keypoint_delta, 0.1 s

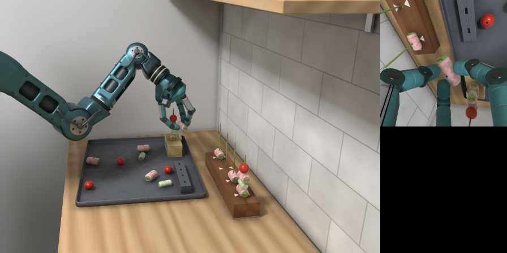R -17 418 1167, 34 93 17, -79 18 59, 17, tips 0 -14 150, 19 11 153, -13 7 150. Base. Camera 587, 0 35 94, 100 -1 0

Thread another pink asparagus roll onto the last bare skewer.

R546463482492503502517497487t500503499i489494495m505497497
